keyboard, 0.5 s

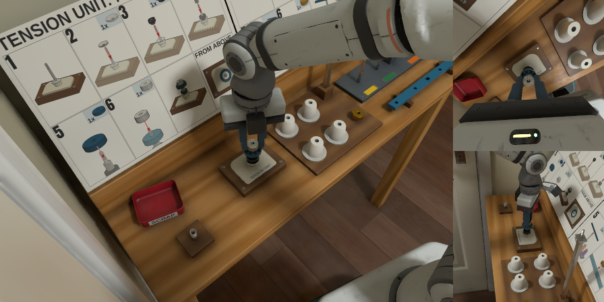R 20 578 453, 1 100 0, 99 0 15, 24. Camera 676, -4 80 60, 100 6 0

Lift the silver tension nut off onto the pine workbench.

> r1 s1 q57 x11
